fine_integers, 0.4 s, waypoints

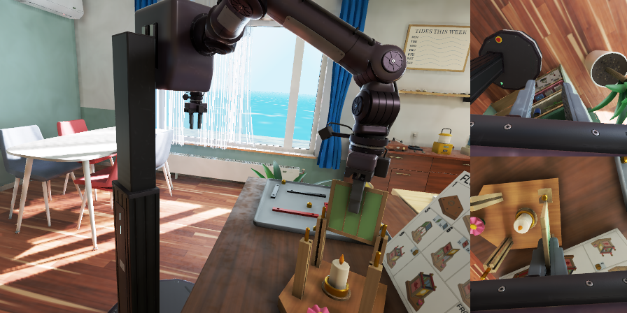R 81 -694 197, -1 1 -100, 97 25 -1, 3. L 298 236 217, 0 0 -100, 100 1 0, 36. Base. Camera -471 -902 422, 66 71 -25, 74 -67 7
8094,-69415,19659,-19185,-24748,-19,341,29834,23597,21709,22105,22273,39,3622,0,0,0

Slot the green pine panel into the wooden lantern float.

8116,-69492,13364,-19199,-24758,1,0,29858,23523,21720,22106,22274,50,3622,4,-3,5
